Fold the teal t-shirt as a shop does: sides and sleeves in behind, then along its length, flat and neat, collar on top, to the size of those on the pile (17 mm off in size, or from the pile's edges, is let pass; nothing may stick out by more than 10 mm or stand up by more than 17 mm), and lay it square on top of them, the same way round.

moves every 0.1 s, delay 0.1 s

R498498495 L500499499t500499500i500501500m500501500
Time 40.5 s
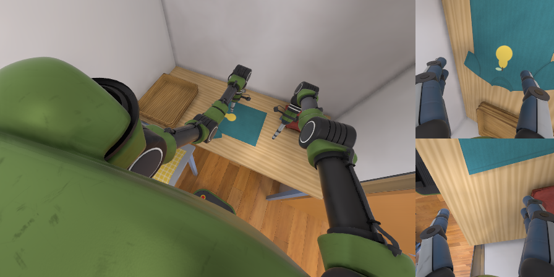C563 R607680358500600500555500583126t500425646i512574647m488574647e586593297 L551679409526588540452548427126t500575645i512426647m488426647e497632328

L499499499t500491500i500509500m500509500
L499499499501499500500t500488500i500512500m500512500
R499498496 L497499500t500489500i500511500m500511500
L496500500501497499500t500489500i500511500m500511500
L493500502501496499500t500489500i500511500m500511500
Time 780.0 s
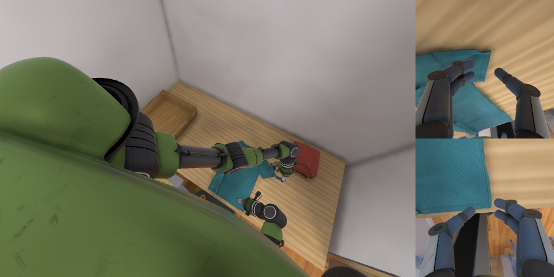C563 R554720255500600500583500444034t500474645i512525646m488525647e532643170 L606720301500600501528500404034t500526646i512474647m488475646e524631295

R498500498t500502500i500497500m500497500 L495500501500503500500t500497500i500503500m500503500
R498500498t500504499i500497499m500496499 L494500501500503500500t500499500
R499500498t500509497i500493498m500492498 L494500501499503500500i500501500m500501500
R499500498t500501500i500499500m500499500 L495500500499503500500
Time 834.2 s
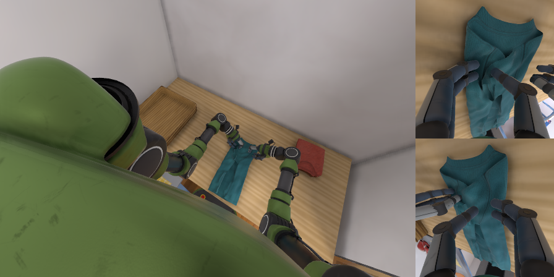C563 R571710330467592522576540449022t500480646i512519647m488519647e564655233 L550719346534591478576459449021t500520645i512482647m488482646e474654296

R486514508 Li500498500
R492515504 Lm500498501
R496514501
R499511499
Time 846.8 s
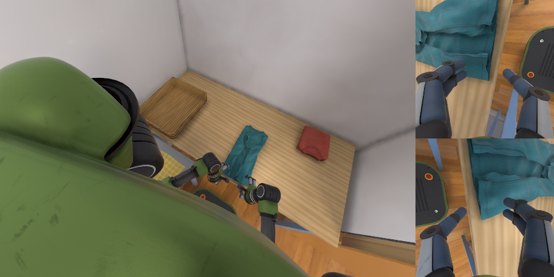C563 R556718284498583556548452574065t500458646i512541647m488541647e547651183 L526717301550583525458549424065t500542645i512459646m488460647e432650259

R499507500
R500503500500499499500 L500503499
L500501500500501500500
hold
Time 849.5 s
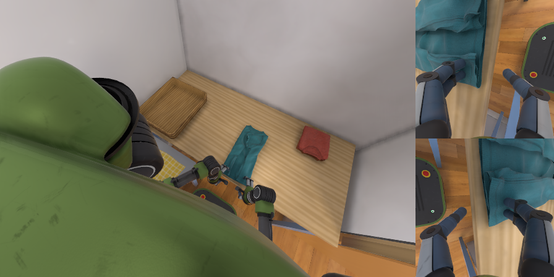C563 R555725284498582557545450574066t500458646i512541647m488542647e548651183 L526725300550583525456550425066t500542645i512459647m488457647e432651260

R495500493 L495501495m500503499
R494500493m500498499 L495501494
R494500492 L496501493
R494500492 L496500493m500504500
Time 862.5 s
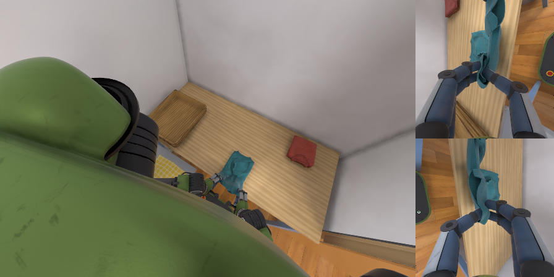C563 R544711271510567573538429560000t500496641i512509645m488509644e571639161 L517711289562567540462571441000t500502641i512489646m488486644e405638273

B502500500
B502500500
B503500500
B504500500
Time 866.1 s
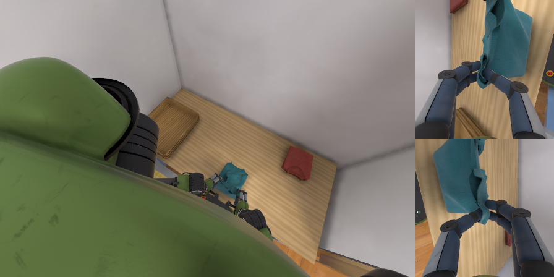C563 R545711272510567573538429560000t500496641i512509645m488509644e572639162 L517711289562567540462571441000t500502641i512489646m488486644e406638274

hold
hold
hold
hold
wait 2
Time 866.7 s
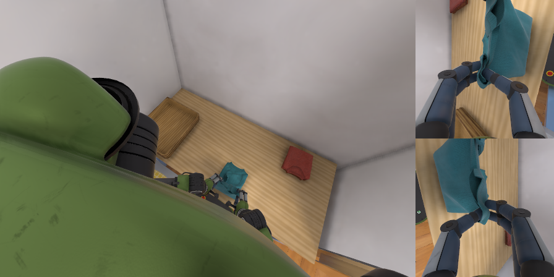C563 R545711272510567573538429560000t500496641i512509645m488509644e572639162 L517711289562567540462571441000t500502641i512489646m488486644e406638274

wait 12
R501500501 L501500501
R502500503 L502500503
R503501505499500501500 L503501505499500501500
R505501507498500501500 L505501507498500501500
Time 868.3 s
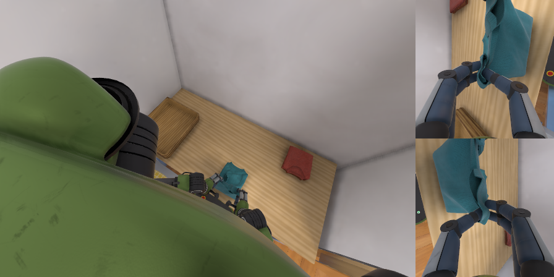C563 R545711272510567573538429560000t500496641i512509645m488509644e571639162 L517711290562567540462571441000t500502641i512489646m488486644e406639273

R506502509497500502500 L507502510497500502500
R508502512497500502500 L508502513497500502500
R510502515497500502500 L510503515496500502500
R512503517496500502500 L512503517496500502500
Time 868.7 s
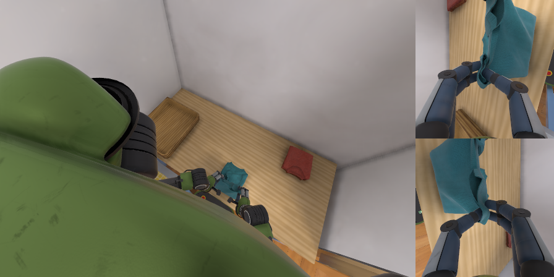C563 R547712276509570571539432562000t500496641i512509645m488509644e563641164 L520712293561570538460568438000t500502641i512489646m488486644e410641266

R513504518496501503500 L512504518496500503500
R513505518495501503500 L512504519496500503500
R512505518495501503500i500486494 L512505519495500503500
R511507518494500503500 L512507518495500504500
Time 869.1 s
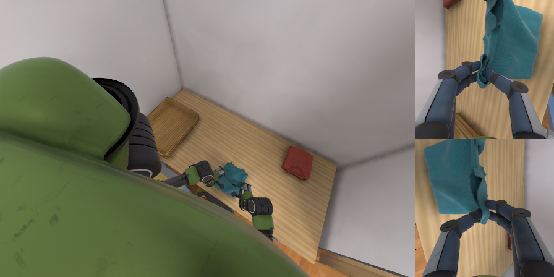C563 R552713282507573568542436565000t500496641i512509645m488509644e554645170 L524713299559573534458564435000t500502641i512489646m488486644e420645259

R511509517494500503500t500514493 L511509517494500504500
R511511516493500504500 L511511516494500505500
R511512516493500504500 L510512516493500505500
R510513515493500505500m500489496 L510513516493500505500
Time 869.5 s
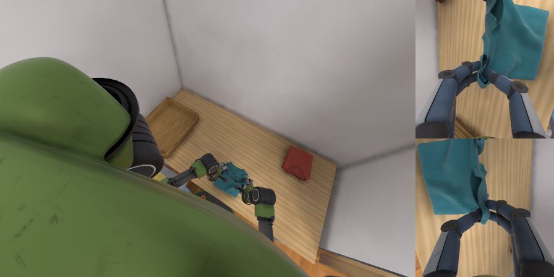C563 R555717287503579562545444569000t500496641i512509645m488509644e550650179 L528717305555578529455557431000t500502641i512490646m488486644e430650258

R510513515493500504500i500485493 L510513516493500504500
R509514514492501505500 L510514515492500505500
R509515513492501505500t500514492m500489495 L509515513492500505500m500510496
R509516512491500505500 L509516513492500506500
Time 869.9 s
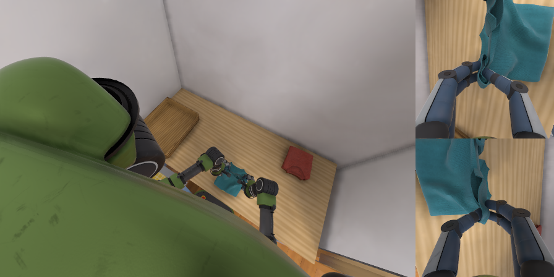C563 R559722292499584555548452574000t500496642i512509645m488509644e549654190 L531722310550584521452547426000t500502641i512490646m488486644e441653261

R509517512491500505500 L508517512492500506500
R508517512491500505500 L508517512491500506500
R507517511491500506500 L507517511491500506500
R507518510491500506500 L507517511491500505500
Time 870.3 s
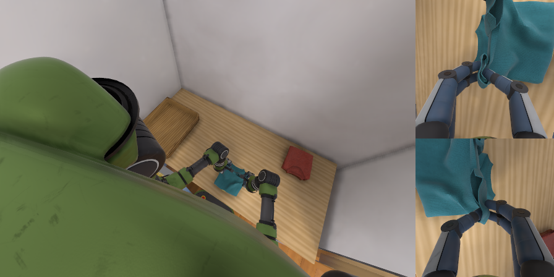C563 R562728296493589546551464578000t500496642i512508645m488509644e550656202 L534728314544589512449536422000t500503641i512490646m488486644e451656267

R507518510491500506500 L506518510491500506500
R506519509490500506500 L506519509490500506500
R505519508489500506500 L506520508490500507500
R505519507489500507500 L505519507489500507500
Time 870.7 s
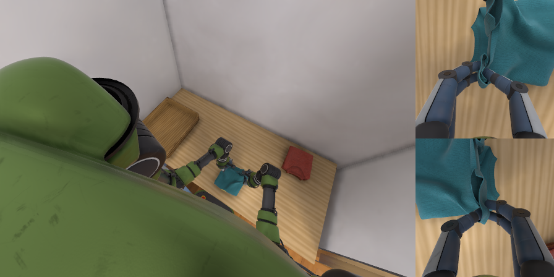C563 R564735300486593535553477582000t500496642i512508645m488509644e554657214 L536735317538592502447523418000t500503641i512490646m488486644e461657274

R505518506489500507500 L504518507490500507500
R504516505490500506500 L503516506490500506500
R503513504492500505500 L503513504492500505500
R502510503494500504500 L502510503494500504500
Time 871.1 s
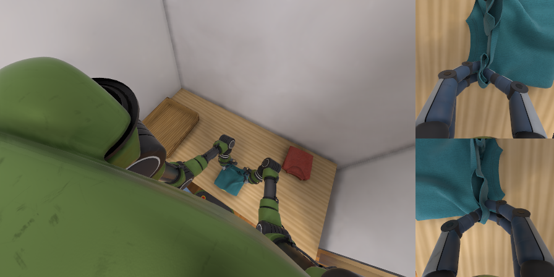C563 R565742301479595523554492584000t500496642i512508645m488509644e558656226 L537742319531595490446509416000t500503641i512490646m488486644e470656283

R501507502496500503500 L501507502496500503500
R501504501497500501500 L500504501497500502500
R500502500 L500502500
R500501500499500500500 L499501499499500501500
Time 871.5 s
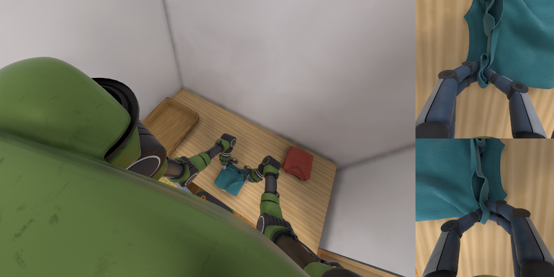C563 R566744302475595518554498584000t500496642i512508645m488509644e561655233 L538744320527595485446502416000t500503641i512490646m488486644e475655288

hold
hold
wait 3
R499499498
L499498499
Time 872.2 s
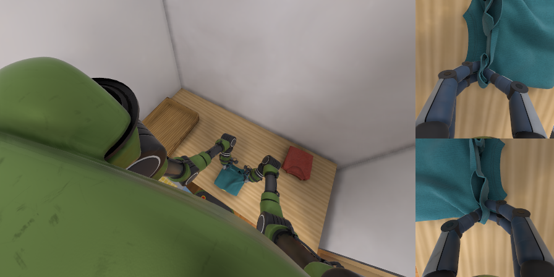C563 R566745303475595518554498584000t500496642i512508645m488509644e561655234 L538745320527595484446501416000t500503641i512490646m488486644e476655289

R499499498
hold
hold
R500499499
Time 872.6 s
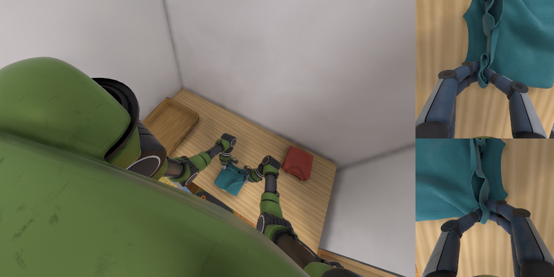C563 R565744302475595518554498584000t500496642i512508645m488509644e561655233 L538744320527595484446501416000t500503641i512490646m488486644e476655289

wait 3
R499500499 L500500499
R499500498 L499501498
R498501496 L499502497
R497502495501500500500 L498502497501500499500
R496503494 L498503496
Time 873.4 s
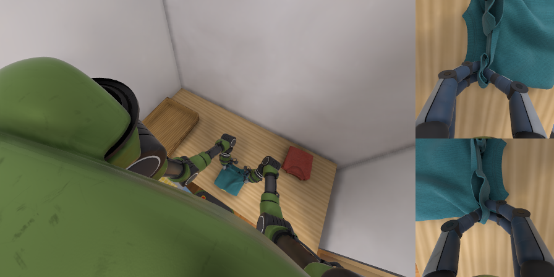C563 R565745301475595518554498584000t500496642i512508645m488509644e561655233 L538745320527595484446501416000t500503641i512490646m488486644e476655289

R495503494 L497503496
R496503493501500500500 L497504495501500500500
R496503493 L498504496
R496503493 L498503496
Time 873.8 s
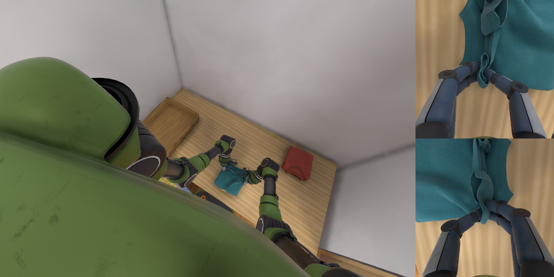C563 R564746300475595519554497584000t500496642i512508645m488509644e560655231 L537746319527595485446503416000t500503641i512490646m488486644e475655288

R496503494501500500500 L498503496
R497502496 L498502496501500499500
R498501497
hold
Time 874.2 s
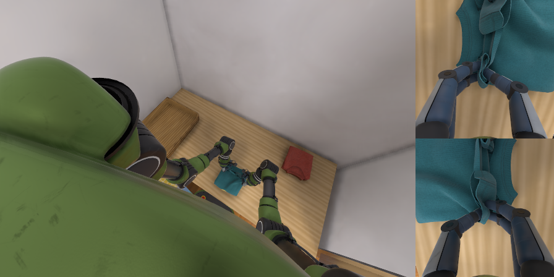C563 R563747298475595520554497584000t500496642i512508645m488509644e559656229 L537747317528595486446504416000t500503641i512490646m488486644e474656287

R499500498 L499500499500500500500
hold
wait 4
R499498499501500499500 L499498499
R499495499502500498500 L499495498502500499500
